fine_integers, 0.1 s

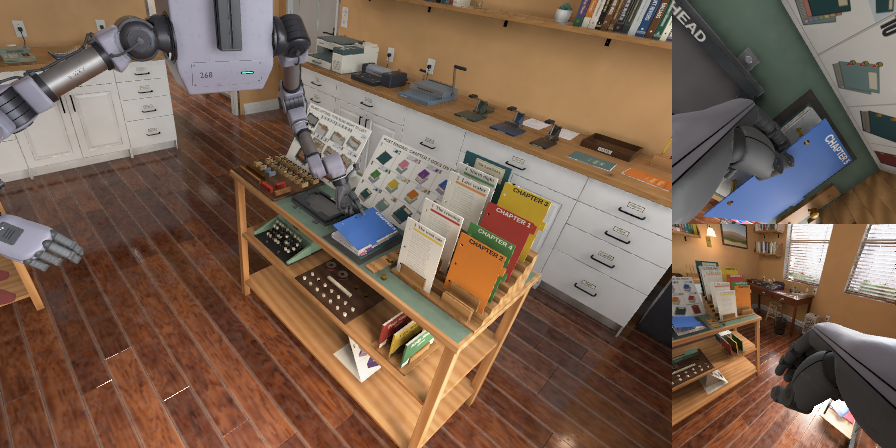R 419 -479 307, -18 49 -85, 81 56 15, 14, tips 15 33 124, 22 62 125, 5 61 126, -11 40 66, -27 38 59. L 257 430 59, 93 18 -31, 32 -3 95, 0, tips 15 -43 124, 21 -53 125, 5 -52 125, -12 -43 56, -28 -40 51. Base. Camera 1236 -388 867, -67 48 -56, 53 84 8
41936,-47927,30735,-11995,-24082,-5187,1361,1470,3291,12403,2176,6160,12487,500,6142,12551,-1131,4008,6566,-2705,3759,5917,25746,42968,5893,14083,15557,12147,0,1517,-4295,12366,2096,-5312,12468,500,-5185,12483,-1175,-4257,5593,-2778,-4035,5105,0,0,0

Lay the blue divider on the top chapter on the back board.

41935,-47893,30762,-11994,-24082,-5190,1358,1475,3273,12407,2130,6171,12485,500,6140,12555,-1144,3999,6566,-2710,3754,5906,25800,42968,5401,14679,16203,11527,0,2128,-7614,10553,1993,-3595,11613,500,-3483,11430,-1164,-4261,5586,-2739,-3963,5067,15,22,-5
